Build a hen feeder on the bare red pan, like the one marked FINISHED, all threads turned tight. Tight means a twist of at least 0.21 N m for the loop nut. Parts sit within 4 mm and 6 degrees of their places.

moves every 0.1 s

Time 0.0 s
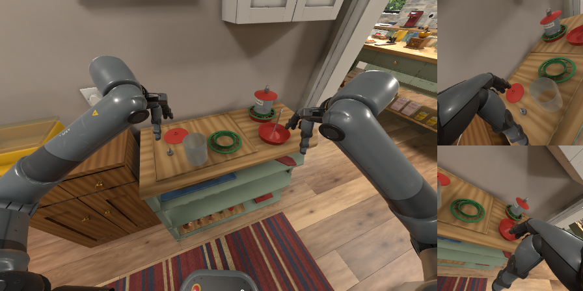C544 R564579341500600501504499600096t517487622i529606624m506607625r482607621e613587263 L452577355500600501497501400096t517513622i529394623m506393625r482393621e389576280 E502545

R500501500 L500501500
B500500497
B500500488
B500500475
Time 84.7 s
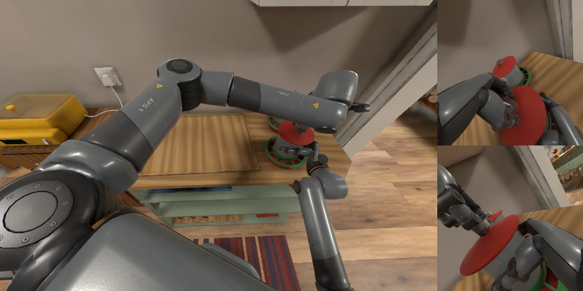C549 R576613354442525578580500560096t517485621i529607623m506601625r483600622e567623216 L576591354501600500493500400032t517477624i526429625m506429625r487460566e481542330 E525549

Ri500479505m501495500 L500501501500450501500t500495500i499506500m500505500
Ri500479505m501495500 L500502500500458502500t501495499i500503499m500502499
Ri500479505m501495500 L500502500500475501500t502485496i500506498m500505498r500500497e526493483
Ri500479505m501495500 L499502500500502501500t503479494i499508497m500508497
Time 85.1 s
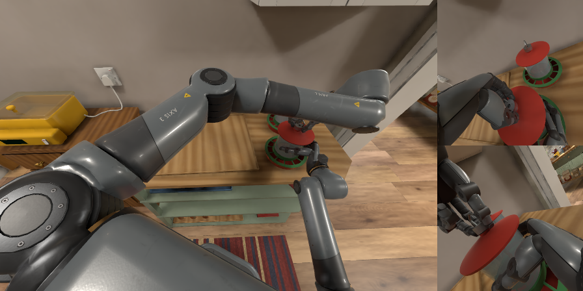C549 R576613354442525578580500560096t517485621i529607623m506601625r483600622e567623216 L576591354500600501549500413024t516473623i525434624m506433624r487460566e497542322 E525549

Ri500479505m501495500 L499501500499525500500t502484495m500507497r500500497
Ri500479505m501495500 L498501501499541500500t501487497i499507499m500506498r500500497e462490521
Ri500479505m501495500 L499501500500550500500t501486496i499507498m500507498r500500497
Ri500479505m501495500 L499501500500553499500t501484496i499508498r500500497
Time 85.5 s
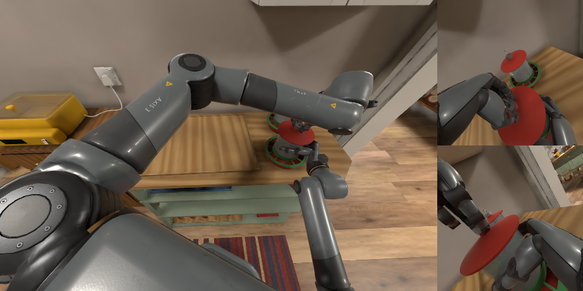C549 R576612354442525578580500560096t517485621i529607623m506601624r483600622e567623216 L576591353500600500508500400023t517473623i525434624m506434624r487460562e483539329 E525549

Ri500479505m501495500 L499501500499553499500i499507498r500500497
Ri500479505m501495501 L499501500499553499500t501485496m500506498
Ri500479505m501495501 L499501500500553499500t501486496i500506498r500499498
Ri500479505m501495500 L499501500500552499500t501487497
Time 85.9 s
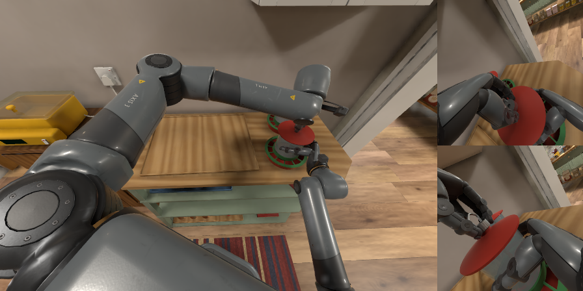C549 R576613354442525578580500560096t517485621i529607623m506601625r483600622e568623216 L576591353499600500429500430023t517473623i525434624m506434624r487459558e466541334 E525549

Ri500479505m501495500 L499501500500550499500i500506499m500505498r500499499e483500502
Ri500479505m501495500 L500500501500548499500m500506498r500499499
Ri500479505m501495500 L500500501500547499500r500499499
Ri500479505m501495500 L500500501499546499500r500499499
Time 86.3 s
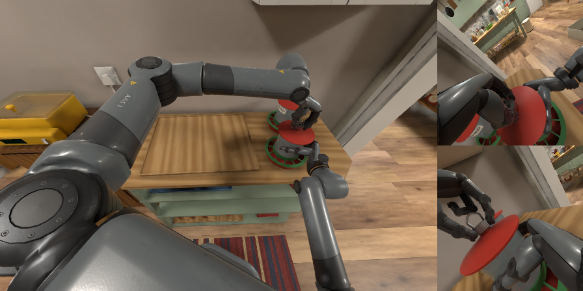C549 R576612354442525578580500560096t517485621i529607623m506601625r483600622e568623216 L575590353499600501400499494023t517473623i525434625m506433624r487458557e463543335 E525549

Ri500479505m501495500 L501500501499546499500t500489497m500505498
Ri500479505m501495500 L501500500500542499500t500495499i500503499m500502499
Ri500479505m501495500 L501500500500537499500t499500500i500499500m500499500r500501500
Ri500479505m501495500 L501500500499525499500t500501500
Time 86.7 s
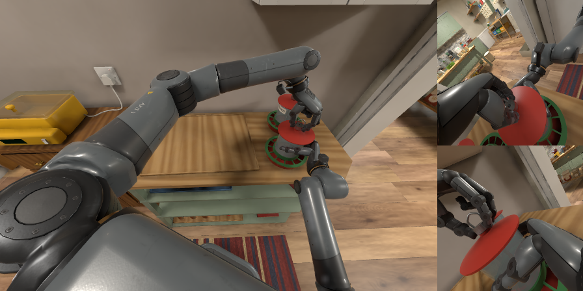C549 R576612354442525578580500560096t517485621i529607623m506601624r483600622e568623216 L575590353500600501415499552025t517474624i525433625m506433624r486458557e475549332 E525549

Ri500479505m501495500 L501500499499512500500t500501500i500498500m500498500
Ri500479505m501495500 Lt500501500i500498500m500497500
Ri500479505m501495501 Lt500502500i500496500m500496500
Ri500479505m501495501 L500502500t500503500m500498500
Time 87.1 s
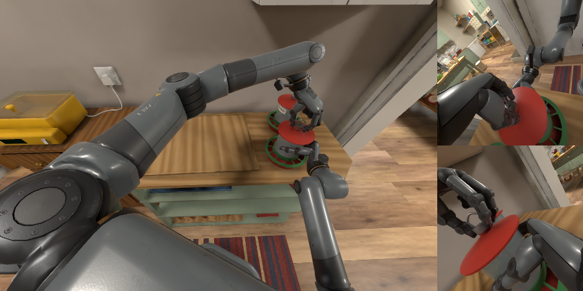C549 R576612354442525578580500560096t517485621i529607623m506601624r483600622e568623216 L575590353500600500421500561030t517477624i526430625m506430624r487458557e479549331 E525549

Ri500479505m501495500
Ri500479505m501495500 L500502501500497500500t500501500i500499500r500500502e496495502
Ri500479505m501495500 L500501501500486500500m500499500r500501505e483494505
Ri500479505m501495500 L500501501500473500500r500502506
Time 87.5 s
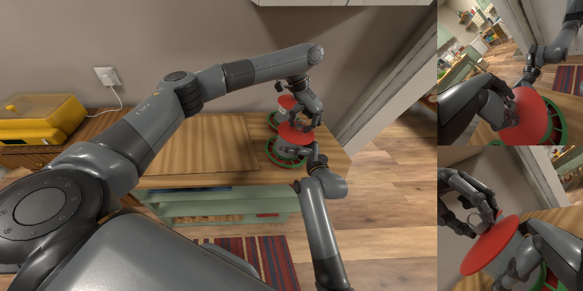C549 R576613354442525578580500560096t517485621i529607623m506601625r483600622e567623216 L575591353500600500415500553034t517479624i526428625m506429624r487459559e476548332 E525549

Ri500479505m501495500 L500502500500463500500r500501506
Ri500479505m501495500 L500501500500457500500r500500505
Ri500479505m501495500 L501501499500455500500
Ri500479505m501495500 L501502499499455500500r500500502
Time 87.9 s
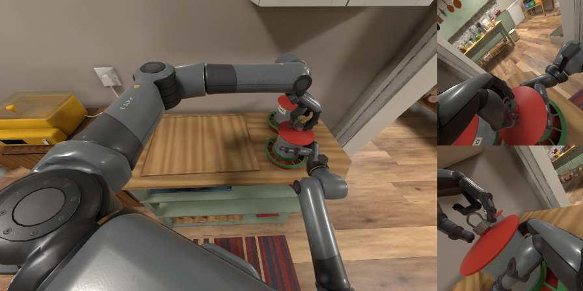C549 R576613354442525578580500560096t517485621i529607623m506601624r483600622e568623216 L576591353499600501400499496034t517479624i526428625m506428624r487460566e464544335 E525549

Ri500479505m501495500 L501502499499454500500e496493500
Ri500479505m501495500 L501502500500451500500
Ri500479505m501495500 L502501501500448500500
Ri500479505m501495500 L502501501500448501500
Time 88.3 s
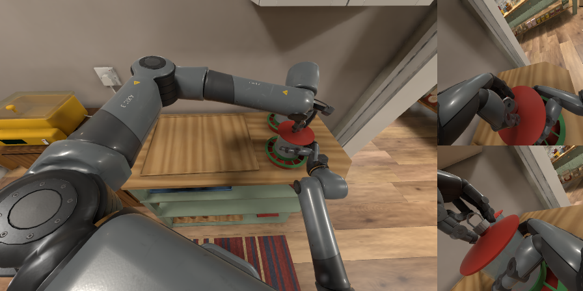C549 R577613354442525578580500560096t517485621i529607623m506601624r483600622e568623216 L576591353500600500427500431034t517479624i526428625m506428624r487460566e466542334 E525549

Ri500479505m501495501 L501501501500448501500
Ri500479505m501495501 L501501501501448501500t500499500i500501500
Ri500479505m501495500 L501501502501448501500t500494500i499505500m500504500e546497484
Ri500479505m501495500 L501502501500448501500
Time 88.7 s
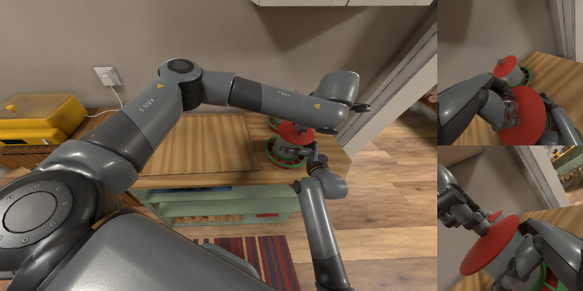C549 R576613354442525578580500560096t517485621i529607623m506601625r483600622e567623216 L576591354501600500495500400031t517477624i526430625m506429624r487460566e482542330 E525549

Ri500479505m501495500 L500501500499453501500t500495500i500505500m500504500
Ri500479505m501495500 L500501500499462502500t501498499i500501499m500499500
Ri500479505m501495500 L499502500500483502500t501492498i500503499m500502499r500500499
Ri500479505m501495500 L499502500500509501500t502485496i500506498m500505498r500500497e493494504
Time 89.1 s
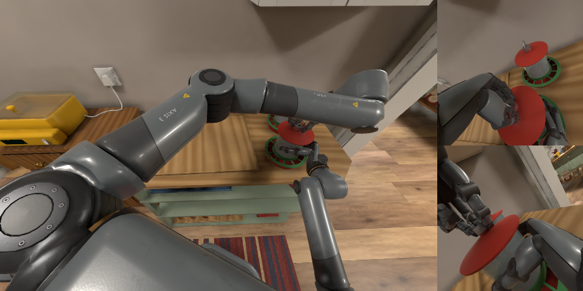C549 R576613354442525578580500560096t517485621i529607623m506601625r483600622e567623216 L576591354500600500545500411024t517473623i525433624m506431624r487460566e495544323 E525549

Ri500479505m501495500e501500500 L499501500500531500500t501483495i499509498m500508497
Ri500479505m501495500 L499501501500544499500t501486496m500507498r500500497
Ri500479505m501495500 L499501500499550499500t501484495r500500497
Ri500479505m501495500 L499501500500552500500t501482495i499508498m500507498r500500497
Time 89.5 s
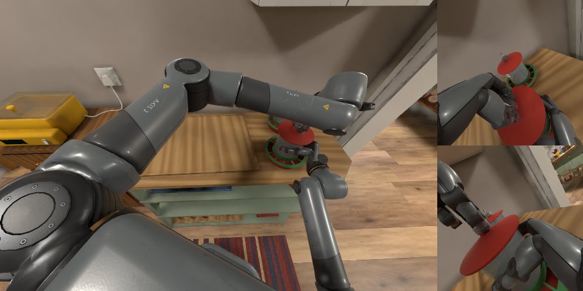C549 R576613354442525578580500560096t517485621i529607623m506601624r483600622e568623216 L576591353500600500489500401021t517472623i525434624m506433624r487460562e481541330 E525549

Ri500479505m501495500 L499501500500552500500t501483495r500500497e456500513
Ri500479505m501495500 L499501500499552499500t501484496m500506498r500500497
Ri500479505m501495500 L499501500499552499500t501486496i499507498e468501506
Ri500479505m501495500 L499501501500551499500t500487496m500505498r500499498
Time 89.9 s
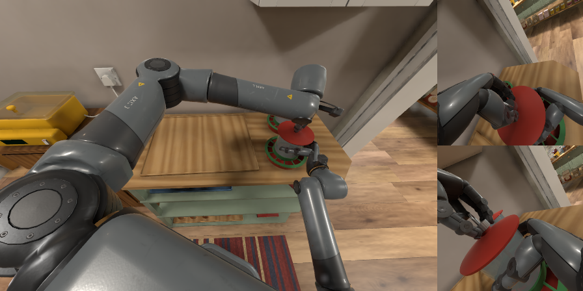C549 R576613354442525578580500560096t517485621i529607623m506601624r483600622e568623216 L576591353499600500430499428021t517471623i525434624m506433624r487460559e465543334 E525549

Ri500479505m501495501 L500501501500549499500t500489497i500506499
Ri500479505m501495501 L500500501499547498500m500504498r500499499
Rt498514502i500479505m501495500 L500500501499546498500r500499499
Ri500479505m501495500 L501500501500546499500t500489497i500505498m500504499r500499499
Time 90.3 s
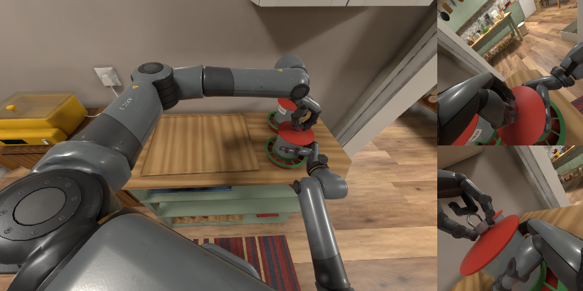C549 R577613354442525578580500560096t517485621i529607623m506601625r483600622e568623216 L575591353499600500400499500022t517472623i525434625m506432624r487458557e464546335 E525549

Ri500479505m501495500 L501500501500546499500t500492498i500504499m500503499
Ri500479505m501495500 L501500501500541499500t500497500i500501500m500501500
Ri500479505m501495500 L501500500499531499500t500501500i500499500m500499500r500501501
Ri500479505m501495500 L501500500499507499500t500501500i500499500e507496498
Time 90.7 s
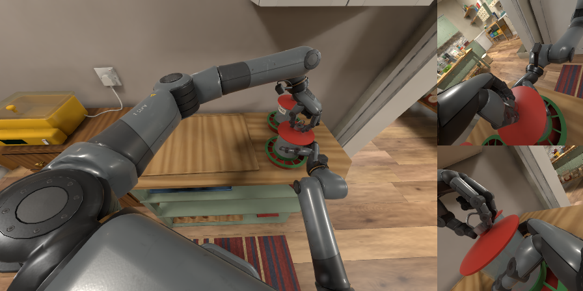C549 R576613354442525578580500560096t517485621i529607623m506601625r483600622e567623216 L575591353500600500416500554024t517473624i525433625m506432624r487458557e476550332 E525549

Ri500479505m501495500 L501501500500482500500t499501500i500498500m500498500
Ri500479505m501495501 L500501500500465501500t499501499i500497500m500497500
Ri500479505m501495501 L500502499500457500500t500502499i500497500m500497500
Ri500479505m501495500 L501501499500455500500t500502500m500499500e473478503
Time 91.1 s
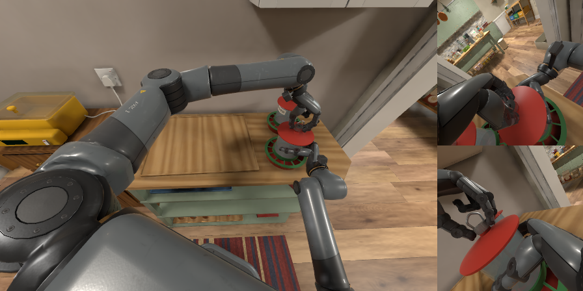C549 R577614354442525578580500560096t517485621i529607623m506601625r483599622e567623216 L576592353499600501401499514029t517476623i526430625m506429624r487459558e466547334 E525549

Ri500479505m501495500 L501501499499455500500t500502500i500497500r500500502e484484501
Ri500479505m501495500 L501501500499454500500i500498500r500501505e494497500
Ri500479505m501495500e500499500 L501502500500453500500t500501500m500499500r500501506
Ri500479505m501495500 L501502501500451500500m500499501r500500506e517499498
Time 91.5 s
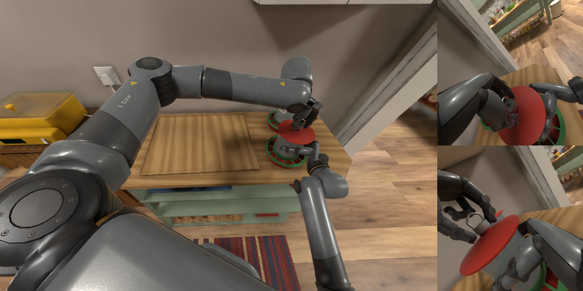C549 R577612354442525578580500560096t517485620i529607623m506600625r483599622e568623216 L575591353499600500414499449032t516477623i526428625m506429624r487460562e463542335 E525549

Ri500480505m501496501 L502500501500449500500t500501501r500500504
Ri500480505m501496501 L502502501500448501500
Ri500480505m501496501 L502501501501448501500r500500501e540494489
Ri500480505m501496500 L501502501500448501500t500495500i500505500m500505500r500500501
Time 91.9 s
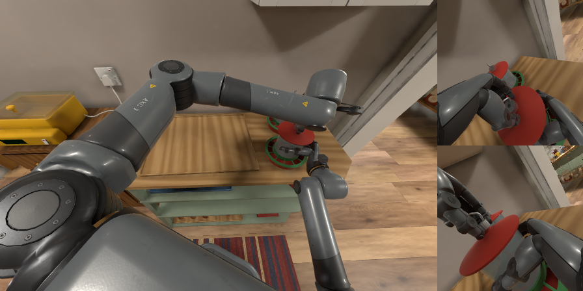C549 R577613354442525578580500560096t517485620i529606624m506600625r483599622e567623216 L576591353500600500464500407034t516478624i526428625m506428625r487460566e476543332 E525549

Rt497515503i500481505m501496500 L500501501500448501500t500494500
Ri500481504m501496500 L500501501500452501500i500505500m500505500
Ri500481504m501496500 L500501500500460502500t501494499i500501500m500502499e538501478
Ri500480505m501496500r500497501 L500502500500478501500t502487497i500504499m500504498r500500497e523488485
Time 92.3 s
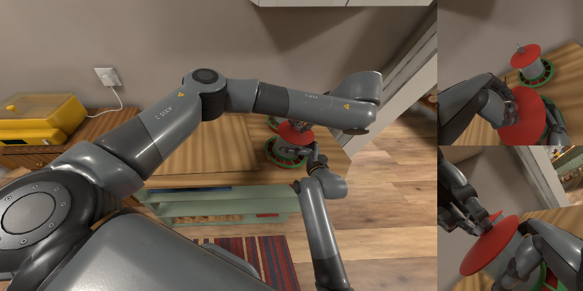C549 R576613354442525578580500560096t516484620i529606623m506600625r483599622e567623216 L576591354500600500540500408025t516474624i525433625m506432625r487460567e494545324 E525549

Ri500480505m501496500 L500502500500504501500t502484495i500506498m500507497
Ri500480505m501496500 L499501500499527500500t501488496i500505498r500500497
Ri500481504m501495500r500497501 L499501500499542500500t501487496i499507498m500509497r500500497
Rt498515502i500480504m501495500 L499501500500549499500m500510497r500500497
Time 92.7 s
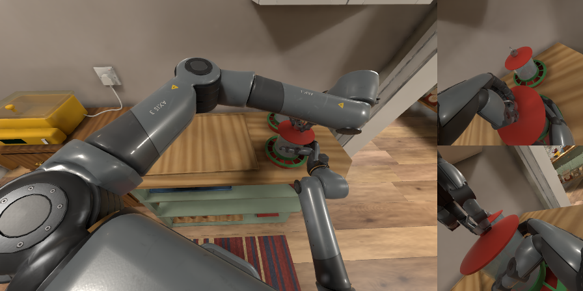C549 R576612354442525577580500560096t516484621i529607623m506601625r483600622e568623216 L576590353500600500512500401022t517471623i525434624m506432624r487460563e487540327 E525549

Rt498512502i500482504m501496500r500498500 L499501500500552499500t500485496i499508498r500500497
Rt498510501i500482504m501496500r500499500 L499501500499552499500
Rt498513502i500480505m501495500r500498500 L499501500499552499500r500499497e461500510
Rt498515503i500480505m501495501r500497500 L499500500500552499500t499486496i500506498m500508497
